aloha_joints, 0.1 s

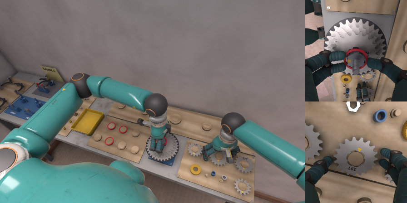R joints 63 74 -63 116 83 -80 -57, 393 -276 17, -1 2 -100, -38 92 2, 90, tips 0 -54 145, 12 53 147, -12 53 147. L joints 93 26 -71 107 -93 92 99, 339 -48 101, 2 0 -100, 100 0 2, 34, tips 0 27 130, 12 -25 131, -12 -25 130. Torso joints 482. Base. Camera 14 -206 749, 59 31 -74, 36 -93 -10
[1.624, 0.459, -1.233, 1.872, -1.632, 1.612, 1.728, 0.27, 0.000, 0.027, 0.130, 0.012, -0.025, 0.131, -0.012, -0.025, 0.130, 1.103, 1.296, -1.106, 2.026, 1.442, -1.392, -0.987, 0.71, 0.000, -0.054, 0.145, 0.012, 0.053, 0.147, -0.012, 0.053, 0.147, 0.482, 0.000, 0.000, 0.000]

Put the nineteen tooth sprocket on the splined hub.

[1.613, 0.455, -1.246, 1.871, -1.647, 1.602, 1.728, 0.15, 0.000, 0.023, 0.129, 0.012, -0.022, 0.130, -0.012, -0.022, 0.130, 1.103, 1.297, -1.106, 2.027, 1.443, -1.391, -0.987, 0.71, 0.000, -0.054, 0.145, 0.012, 0.053, 0.147, -0.012, 0.053, 0.147, 0.482, 0.000, 0.000, 0.000]
